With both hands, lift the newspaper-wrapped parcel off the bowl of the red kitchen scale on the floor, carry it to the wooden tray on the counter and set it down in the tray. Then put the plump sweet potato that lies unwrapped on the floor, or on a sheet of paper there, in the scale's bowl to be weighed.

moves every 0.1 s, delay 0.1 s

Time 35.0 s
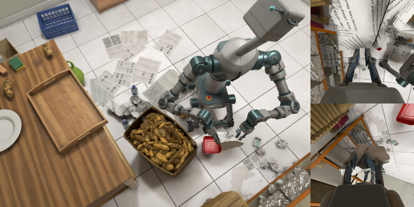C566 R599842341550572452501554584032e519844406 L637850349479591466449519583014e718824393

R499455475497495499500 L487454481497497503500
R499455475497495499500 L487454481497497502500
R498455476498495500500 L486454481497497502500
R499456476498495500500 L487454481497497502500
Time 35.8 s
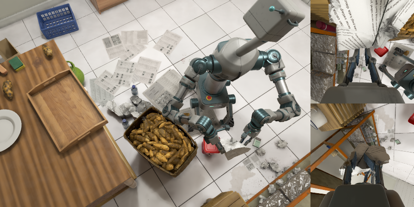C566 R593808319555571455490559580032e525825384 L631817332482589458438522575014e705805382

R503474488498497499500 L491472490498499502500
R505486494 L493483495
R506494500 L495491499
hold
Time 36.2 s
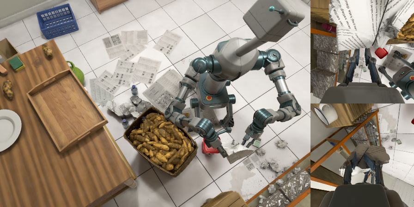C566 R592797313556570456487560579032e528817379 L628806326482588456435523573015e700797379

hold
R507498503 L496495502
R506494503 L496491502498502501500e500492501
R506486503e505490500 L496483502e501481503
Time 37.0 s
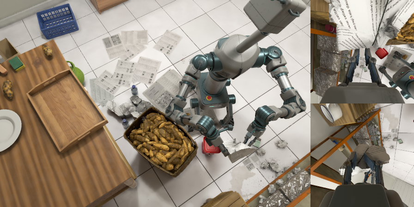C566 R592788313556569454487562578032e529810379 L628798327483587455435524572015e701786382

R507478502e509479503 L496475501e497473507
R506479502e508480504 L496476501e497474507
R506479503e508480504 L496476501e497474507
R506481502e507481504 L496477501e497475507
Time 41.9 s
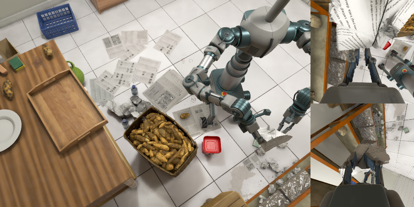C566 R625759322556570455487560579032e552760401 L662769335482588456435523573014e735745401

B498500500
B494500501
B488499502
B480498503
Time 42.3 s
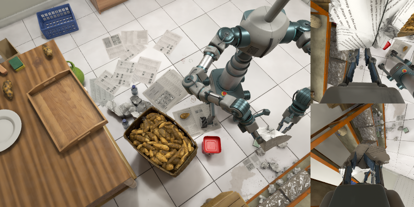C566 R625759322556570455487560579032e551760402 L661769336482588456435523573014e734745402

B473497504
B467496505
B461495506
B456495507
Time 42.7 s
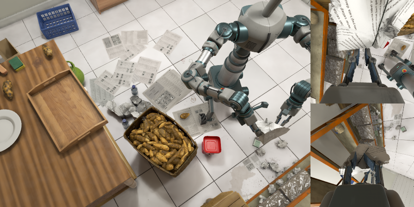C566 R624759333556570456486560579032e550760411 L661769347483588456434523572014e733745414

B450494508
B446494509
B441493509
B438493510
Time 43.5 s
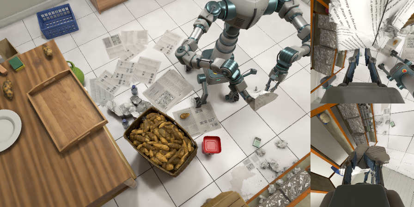C566 R620759380558570459482560578032e542760454 L656769396485588455431523568014e724745466

B428491511
B428491511
B428491511
B429492511
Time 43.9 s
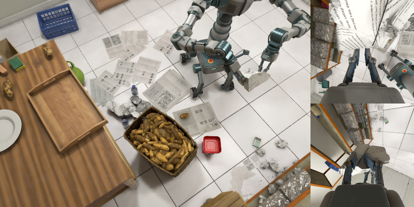C566 R617759409560570461479560577032e535760480 L652769426487588455428523566014e718745499

B432492511
B434492511
B438493510
B441493509
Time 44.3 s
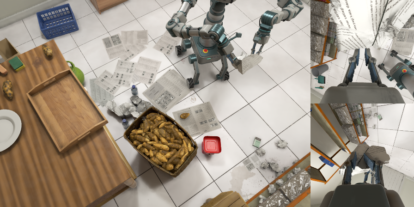C566 R612759437561570463477560576032e529760505 L647768456488588454426523563014e710745530

B445494508
B450494508
B456495507
B461495506
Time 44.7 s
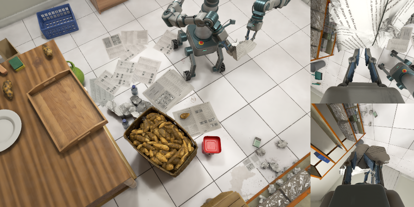C566 R607759462562570465475561576032e522760530 L641768482490588454424523561014e702745560

B467496505
B472497504
B479498503
B487499502
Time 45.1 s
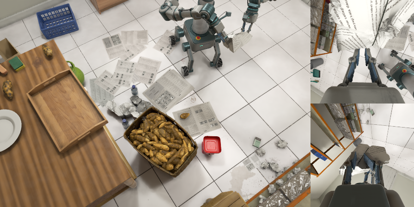C566 R604759474563570466474560575032e519760538 L638769494490588454424523560014e699745571

B494499501
hold
hold
hold
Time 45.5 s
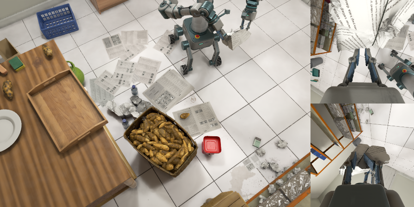C566 R604759477563570466473560575032e518760541 L638769497490588454423523560014e698745575

hold
hold
B500497500
B500492500
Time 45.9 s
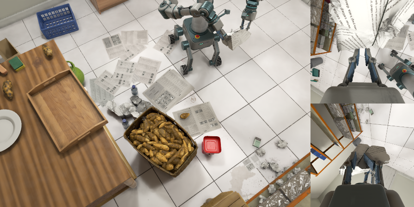C566 R604759477563570466473560575032e518760541 L638769497490588454423523560014e698745574

B500487500
B500481499
B500476499
B500471499
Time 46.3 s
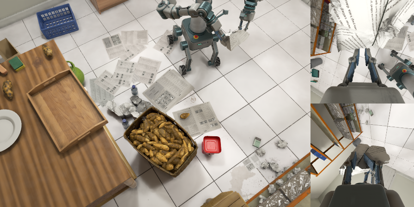C566 R600759476562570466473560575032e512760540 L634769496490588454423523560014e692745573

B500467498
B500462498
B500458498
B500454498
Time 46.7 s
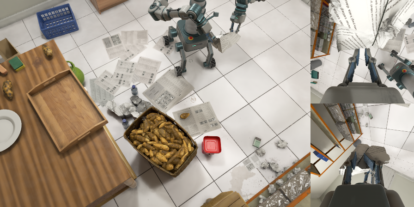C566 R585759471562570465474560575032e498760536 L619769491490588454424523560014e678745568

B500450498
B499446498
B499442497
B500439497
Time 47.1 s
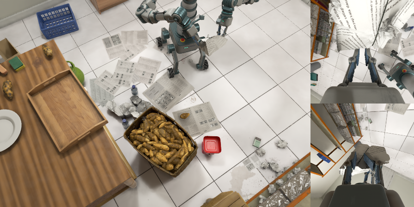C566 R563759465562570465474560575032e477760531 L597769485490588454424523561014e657745561

B500436497
B500434497
B500432497
B500430497
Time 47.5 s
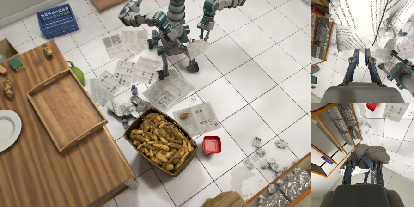C566 R535759458562570465475560576032e449760524 L569769477489588454425523562014e630745553

B500427497
B500426496
B499426496
B499426497
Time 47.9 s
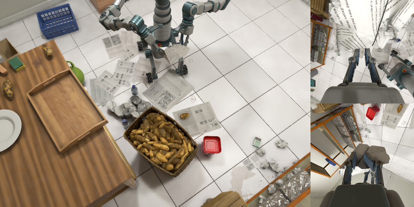C566 R503759449562570464476560576032e418760516 L537769468489588454425523562014e599745544

B500425497
B500426496
B500427496
B500428497
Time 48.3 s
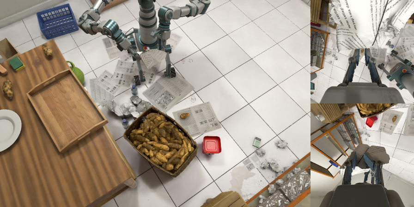C566 R469759441561570463477560576032e385760509 L504769460488588454426523563014e566745534

B500428497
B500430497
B500432497
B499436497
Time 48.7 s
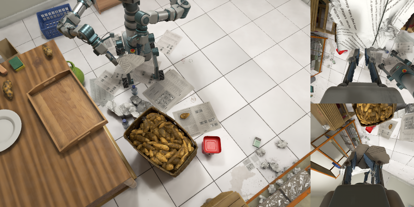C566 R437759433561570463477560576032e354760502 L472769452488588454427523564014e536745526

B499439497
B500441497
B500445497
B500449498
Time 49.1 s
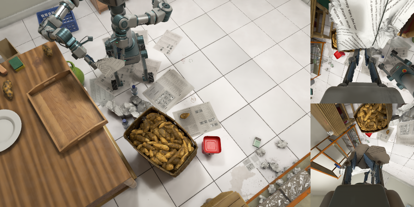C566 R409759427561570462478560577032e327760497 L444769445488588454427523565014e509745519

B500453498
B500456498
B500460498
B500465498
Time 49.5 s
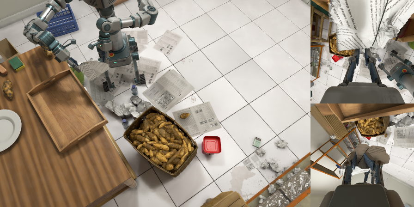C566 R387759422560570462479560577032e306760492 L422769440487588454428523565014e488745513

B500471499
B500475499
B500480499
B500485499
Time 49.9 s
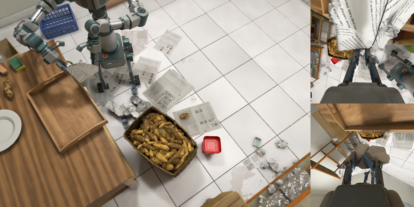C566 R373759419560570462479560577032e292760489 L408769437487588455428523565014e475745510

B500491500
B500496500
hold
hold
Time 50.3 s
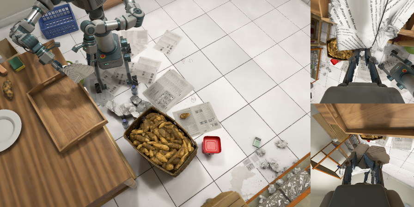C566 R369759418560570462479560577032e288760489 L404769436487588455428523565014e470746509

hold
hold
hold
R497499499501497501500 L485497498499500503500
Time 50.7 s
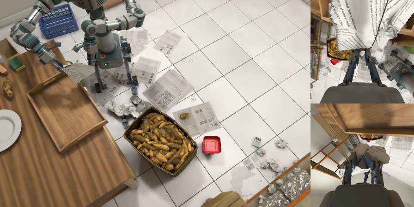C566 R370759418560570461479560577032e288760489 L405769436487588455428523565014e470746509

R489499494501496503500 L475499495500499505500
R480499488502494505500 L464501491501497506500
R473500483503493506500 L456502488502496508500
R470500481503493507500 L452502486501496509500
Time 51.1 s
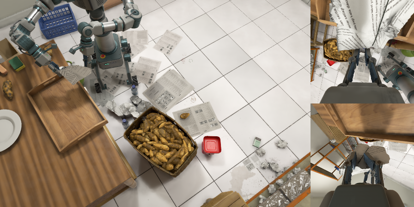C566 R363759414558574465473558577032e288758488 L397770433485588455424518563014e463746507

R470500481503493508500 L451502487501495509500
R472499482503493508500 L452501487501495509500
R473500482503493508500 L452500487501496510500
R473504482503493508500 L453502487501496510500
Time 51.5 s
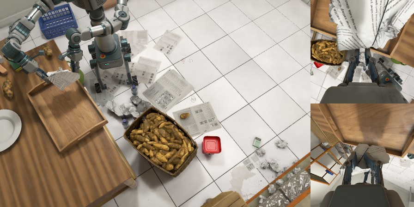C566 R347759404552581474459550576032e293751485 L378773426479588458417507556014e445746504

R476509484503493507500 L456507488501496509500
R484521490502495505500 L465518492500497507500
R493533496501497504500 L476529495498498505500
R501539500501498502500 L487533498
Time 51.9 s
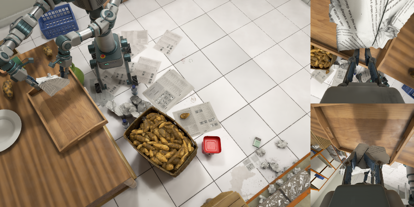C566 R334763396545587481449543574032e303743482 L362779421473587460413495549015e426746505

R507537503 L493530499498501502500
R508531505 L496523500
R508523505 L496515500
R509517504 L496509500
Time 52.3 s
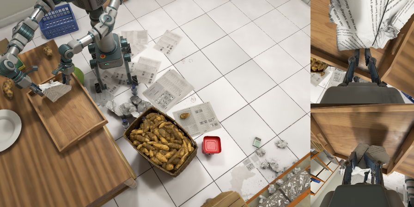C566 R332778394544588481447542574033e301751482 L360795419472587460412494548015e424754506

R509514504 L496506500
R509513504 L496505500
R508512504 L496504499
R508508505 L496499500
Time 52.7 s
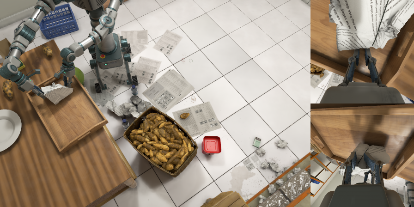C566 R333784393544588481447542574033e302754482 L360801419472587459412494548015e423757506

hold
L496493502
hold
R508502506
R506503505 L496494502
